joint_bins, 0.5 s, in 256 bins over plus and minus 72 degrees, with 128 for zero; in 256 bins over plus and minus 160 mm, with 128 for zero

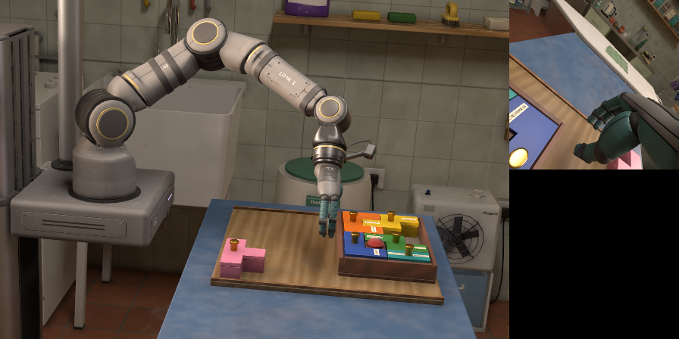R joints -32 51 -57 86 6 54 83, 529 -157 100, 4 1 -100, -9 -100 -1, 33, tips 13 16 105, 18 62 106, 4 62 106. Torso joints 575. Base. Camera 495 -1647 657, -7 95 -29, 99 9 6

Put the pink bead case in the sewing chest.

127 129 117 146 141 157 168 103 128 128 128 128 128 128 128 128 128 128 128 128 128
